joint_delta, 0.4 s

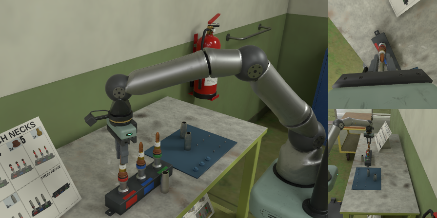R joints -59 39 -16 68 11 74 -25, 439 478 995, 0 0 -100, 93 -36 0, 21. Torso joints 462. Base. Camera -137 1035 1525, 55 -72 -42, -79 -61 2

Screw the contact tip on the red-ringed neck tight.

R544493578498448498109500 T499 B500500500
